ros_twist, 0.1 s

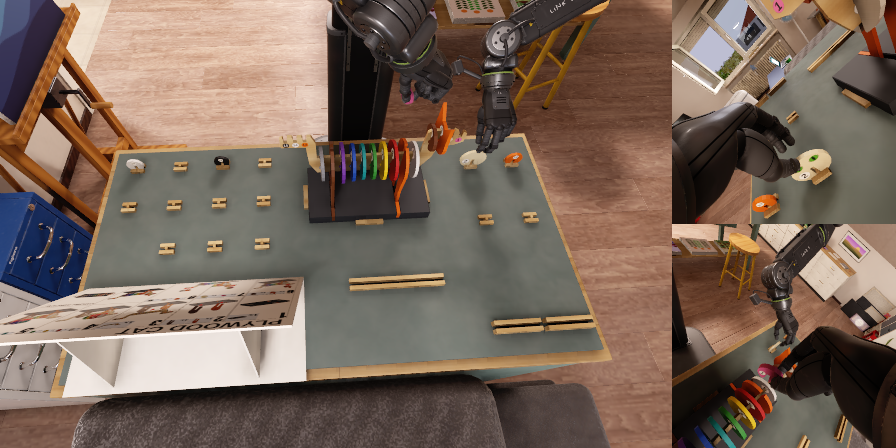R 475 50 288, -10 -14 -98, -38 92 -10, 0, tips 13 33 104, 14 47 105, 5 37 56, -8 34 50, -18 34 45. L 398 249 87, 18 2 -98, -98 -9 -19, 16, tips 13 -25 105, 20 -53 106, 5 -53 106, -8 -34 55, -19 -34 49. Base. Camera 931 -64 710, -46 0 -89, -3 100 1

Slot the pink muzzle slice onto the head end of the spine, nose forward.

right_twist: {linear: {x: 0.022, y: 0.214, z: -0.038}, angular: {x: 0.00, y: 0.03, z: -0.46}}
right_gripper: {position: 0.000}
right_thumb: {thumb_x: 0.000, thumb_y: 0.000, thumb_z: 0.000}
right_index: {index_x: 0.000, index_y: 0.000, index_z: 0.000}
right_middle: {middle_x: 0.000, middle_y: 0.000, middle_z: 0.000}
right_ring: {ring_x: 0.000, ring_y: 0.000, ring_z: 0.000}
right_little: {little_x: 0.000, little_y: 0.000, little_z: 0.000}
left_twist: {linear: {x: 0.000, y: 0.000, z: 0.000}, angular: {x: 0.00, y: 0.00, z: 0.00}}
left_gripper: {position: 0.016}
left_thumb: {thumb_x: 0.000, thumb_y: 0.000, thumb_z: 0.000}
left_index: {index_x: 0.000, index_y: 0.000, index_z: 0.000}
left_middle: {middle_x: 0.000, middle_y: 0.000, middle_z: 0.000}
left_ring: {ring_x: 0.000, ring_y: 0.000, ring_z: 0.000}
left_little: {little_x: 0.000, little_y: 0.000, little_z: 0.000}
cmd_vel: {linear: {x: 0.000, y: 0.000}, angular: {z: 0.00}}
